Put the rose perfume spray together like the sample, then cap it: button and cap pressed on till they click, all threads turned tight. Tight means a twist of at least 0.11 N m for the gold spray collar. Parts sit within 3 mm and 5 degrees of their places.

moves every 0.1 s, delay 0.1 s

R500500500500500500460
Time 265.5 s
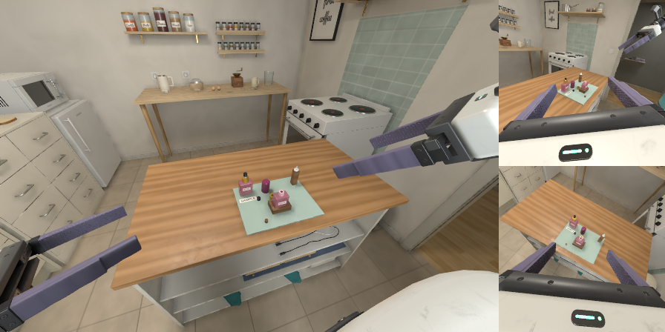C537 R554547321464573558579491560128e625512226 L445567297571510569569471434128e404603189

R500503504500500500460e503502506
R500508510500500500460e507505515
R500516520500501500500e512509528
R500522530500502501500e511506535
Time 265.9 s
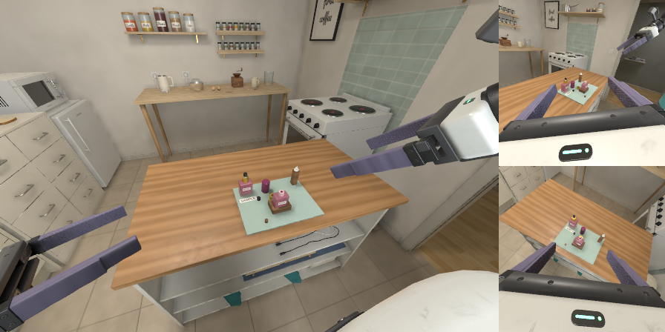C537 R554549324464573558579491560121e626513229 L445567297571510569569471434128e404603189

R500528537500503501460e506496536
R501531540500504501460
R501533542500505501460
R501533543499507501460
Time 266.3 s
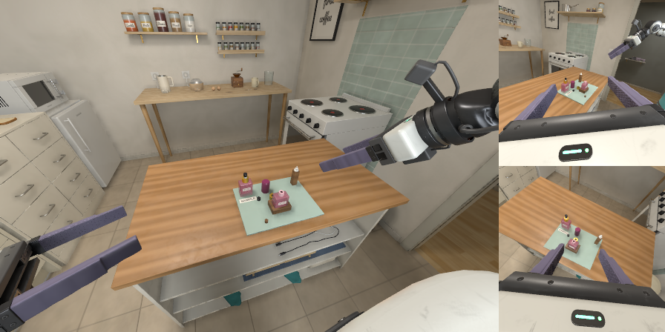C537 R554564342466573559583494556066e629513248 L445568296572510569569471433128e403603188

R501533544499507502469
R501533544500507502500
R502533543501508502500
R501532544502508503500
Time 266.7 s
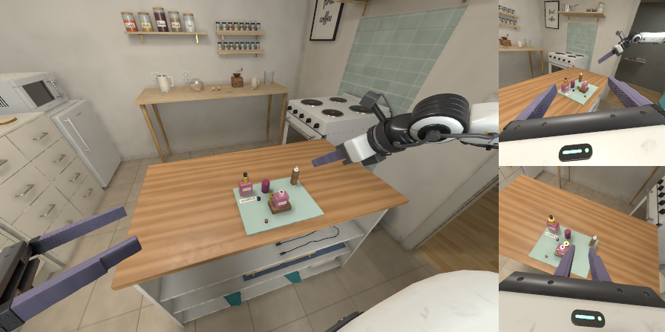C537 R554576358469573561587496548035e629516264 L445568296572510569569471433128e403603188

R501532544503507503500
R501532544504506503500
R501530543504505503500
R502528540503504503500
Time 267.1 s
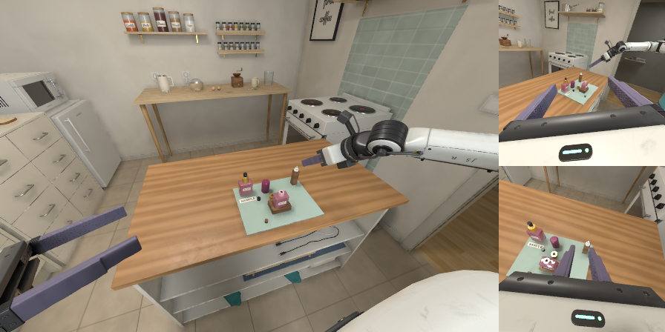C537 R554592379472569567592499539035e626534283 L445568296572510569569471433128e403603188

R502524533503503502500
R501518526
R501512518
R500506510
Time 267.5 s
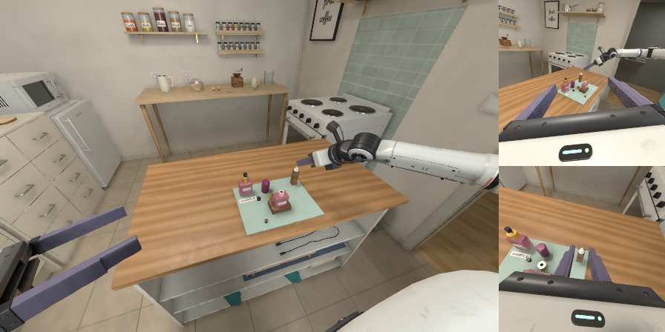C537 R554600390472567569593500537035e624543288 L445568296572510569569471433128e403603188

R500502505
R501500502
hold
hold
hold
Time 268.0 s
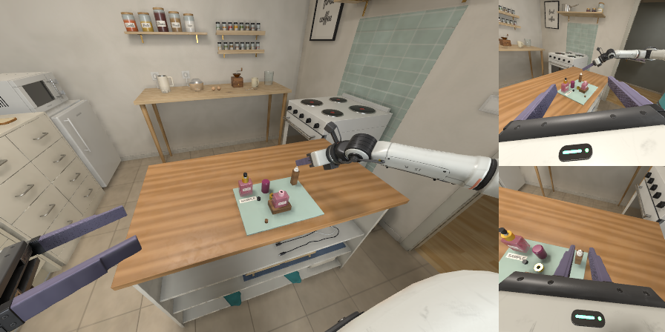C537 R555602392473567569593500537035e622546290 L445568296572510569569471433128e403603188

R498505503
R497510506
R495516509
R495518511
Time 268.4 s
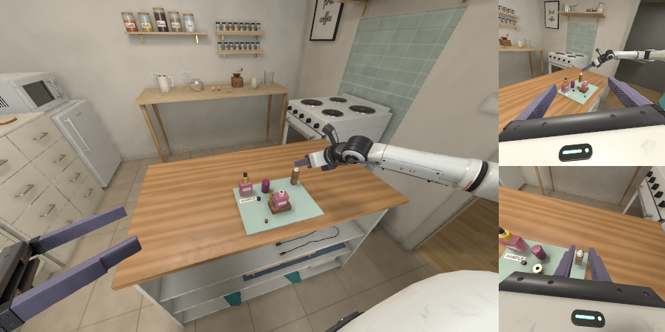C537 R554604394473567569593500537035e622548291 L445568296572510569569471433128e403603188

R496518510
R497515508
R498510505
R499505503
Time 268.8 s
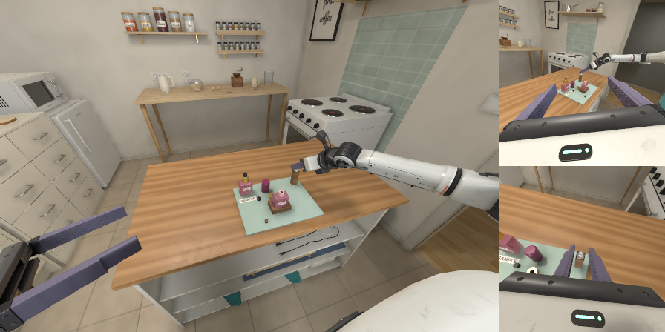C537 R552612398473567569593500537035e618555294 L445568296572510569569471433128e403603188

hold
hold
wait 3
R500500500500501500473
hold
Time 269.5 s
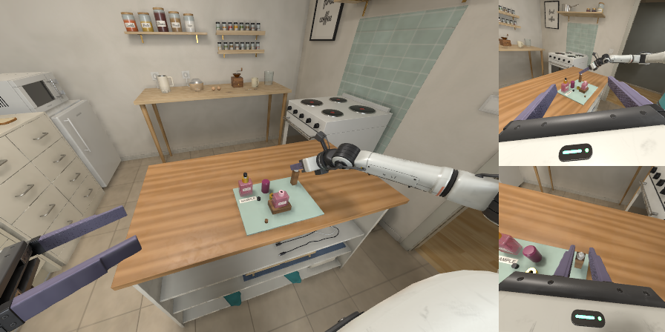C537 R552612399473567569593500537035e618555295 L445568296572510569569471433128e403603188

hold
hold
hold
hold
R500496500500500500496
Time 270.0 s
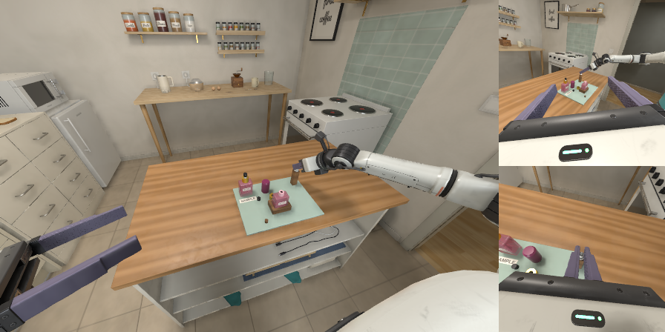C537 R552612399473567570593500536011e617556295 L445568296572510569569471433128e403603188

R500490500500500500504
R500480500
R500470500
R500464500
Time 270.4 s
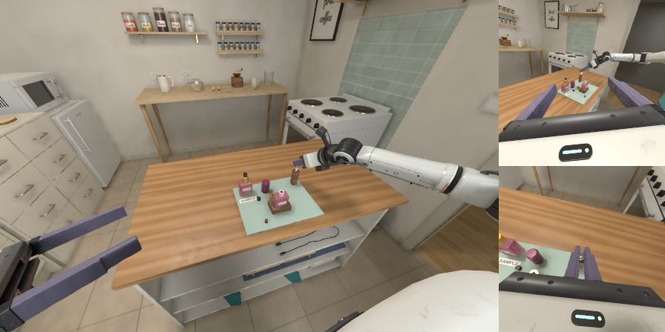C537 R552606398473567570593500536011e618554294 L445568296572510569569471433128e403603188

R500463500
R496464494
R489467483
R482475472500499500500
